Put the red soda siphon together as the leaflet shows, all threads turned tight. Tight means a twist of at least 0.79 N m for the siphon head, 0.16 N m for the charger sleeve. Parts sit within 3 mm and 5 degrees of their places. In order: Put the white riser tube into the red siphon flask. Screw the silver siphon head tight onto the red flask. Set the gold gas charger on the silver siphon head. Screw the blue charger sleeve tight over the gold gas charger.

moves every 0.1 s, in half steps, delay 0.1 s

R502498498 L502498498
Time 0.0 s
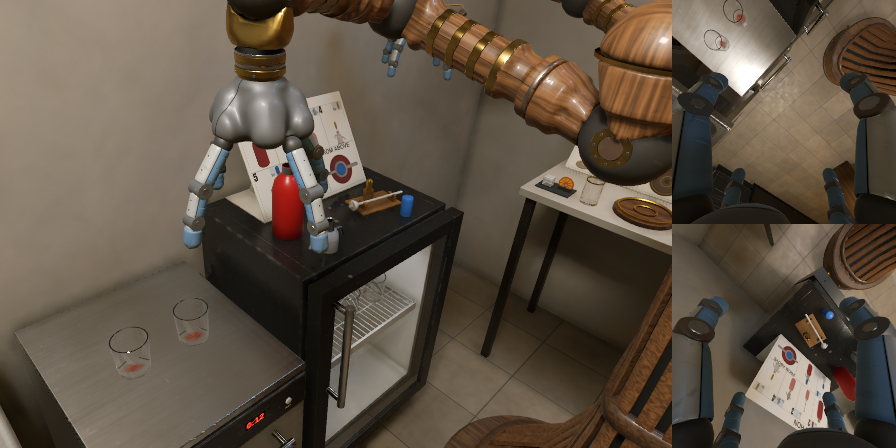C531 R561585616500600500431500428195t500390679i609500679m500609679r391500679e664530604 L479585398500600500569500572195t500610679i610500679m500390679r390500679e528530488

B500503501
B499510505
B498519509
B496529513
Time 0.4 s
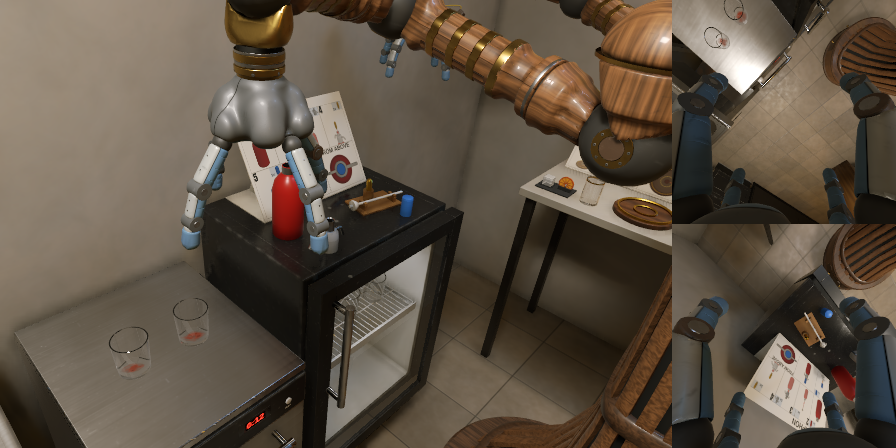C531 R559585615500600500431500427195t500390679i609500679m500609679r391500679e662530603 L479584397500600500569500573195t500610679i610500679m500390679r390500679e527530486

B495538518
B494546522
B494552525
B493557526
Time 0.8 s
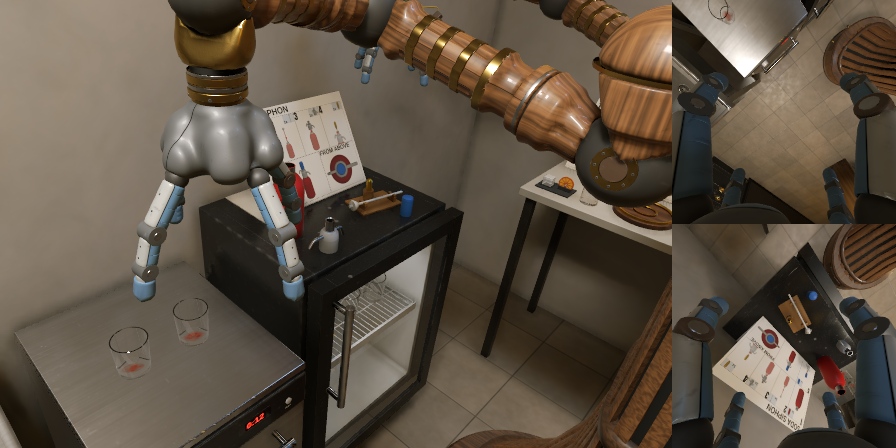C531 R540585595500600500435500424195t500390679i609500679m500609679r391500679e644530590 L472585374500600500565500576195t500610679i610500679m500390679r390500679e515530465

B492560528
B492562529
B492562530
B492562530
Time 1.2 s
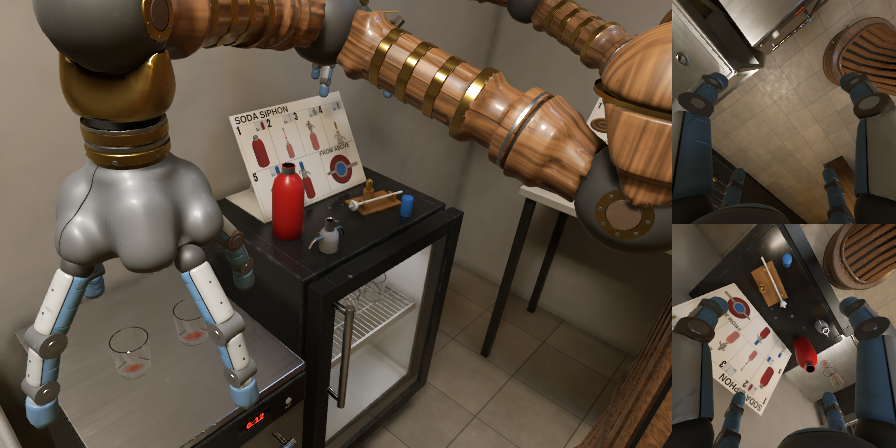C531 R513585563500600500442500419195t500390679i609500679m500609679r391500679e616530567 L463585337500600500558500581195t500610679i610500679m500390679r390500679e499530432

L502500498 B492559529
B493555526
B494550523
B495543520
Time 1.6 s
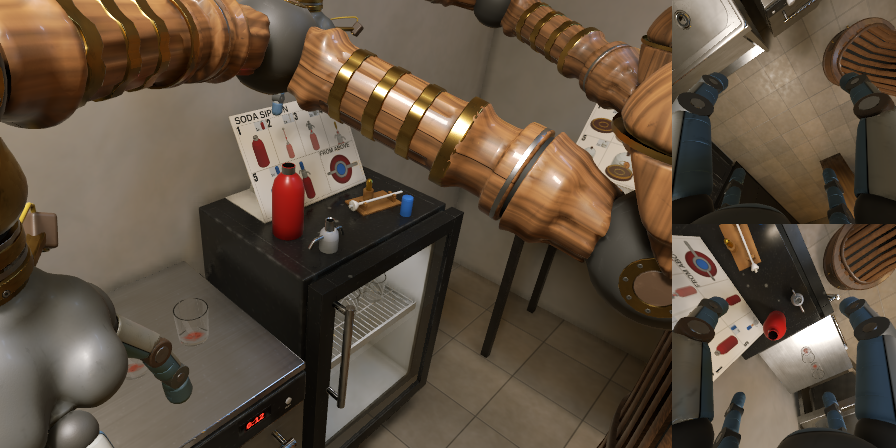C531 R484585524500600500450500413195t500390679i609500679m500609679r391500679e590530541 L457585294500600500550500587195t500610679i610500679m500390679r390500679e485530397

B495535517
B497526513
B498516508
B499507504
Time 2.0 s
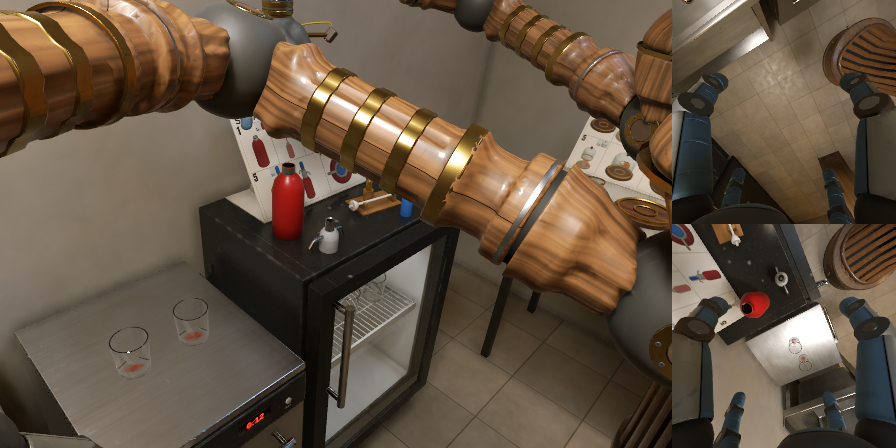C531 R473585504500600500454501411195t500390679i609500679m500609679r391500679e576531524 L455585273500600500546499589195t500610679i610500679m500390679r390500679e478530375

hold
hold
hold
hold
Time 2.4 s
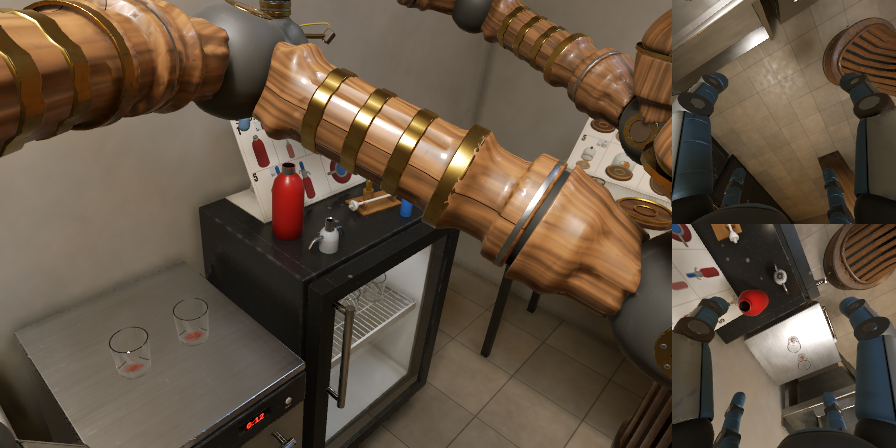C531 R472585504500600500454500411195t500390679i609500679m500609679r391500679e574531522 L456585273500600500546500589195t500610679i610500679m500390679r390500679e478530372

hold
hold
hold
hold
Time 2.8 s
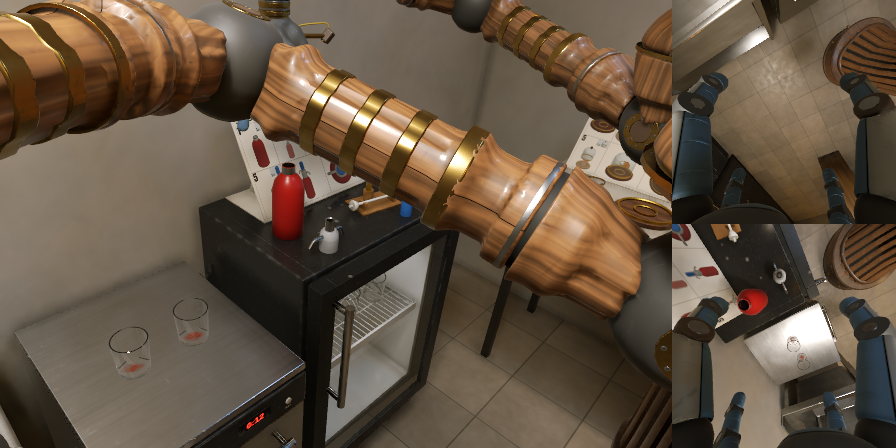C531 R472585503500600500454500411195t500390679i609500679m500609679r391500679e574530522 L456585272500600500546500589195t500610679i610500679m500390679r390500679e477530372

hold
R504502501 L502502500
R502514498e490520496 L502514498e499520504
R502530498e490536496 L502532498e499536504
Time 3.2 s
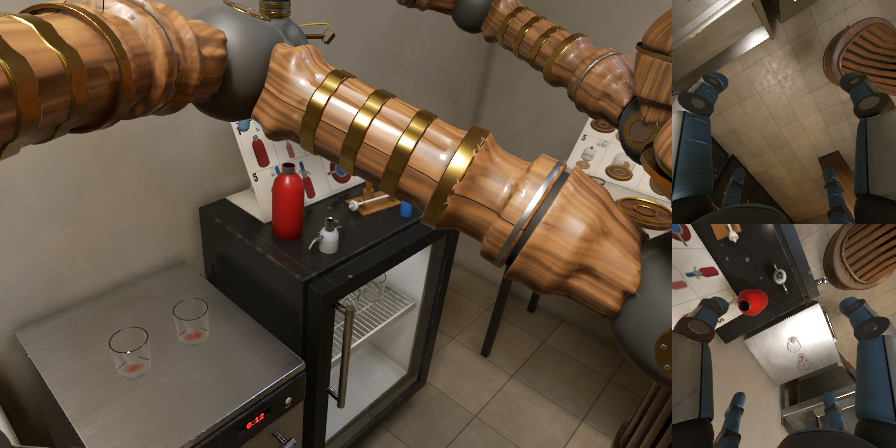C531 R472585504500600500454500411195t500390679i609500679m500609679r391500679e574531522 L456586272500600500546500589195t500610679i610500679m500390679r390500679e477530372

R502544498e492546497 L502546498e499548504
R502546498e492548497 L502548500e499550504
R502542498e492548497 L502542500e499548504
R502536498e492544497 L504536499e500544502
